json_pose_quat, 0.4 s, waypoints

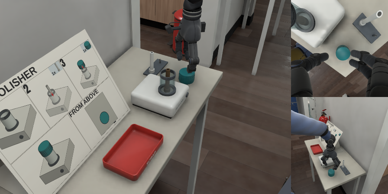R 657 -26 946, 1 1 -100, 87 -49 1, 60, tips 0 -43 168, 15 40 169, -15 40 169. Camera -1 685 1566, 61 -48 -63, -62 -78 0
{"arm": {"position": [0.657, -0.026, 0.946], "rotation": [0.000, 0.864, 0.504, 0.006], "gripper": 0.060, "thumb": [0.000, -0.043, 0.168], "index": [0.015, 0.040, 0.169], "middle": [-0.015, 0.040, 0.169]}}

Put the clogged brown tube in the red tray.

{"arm": {"position": [0.634, 0.026, 1.014], "rotation": [0.000, 0.870, 0.493, 0.006], "gripper": 0.044, "thumb": [0.000, -0.030, 0.159], "index": [0.015, 0.028, 0.161], "middle": [-0.015, 0.029, 0.160]}}
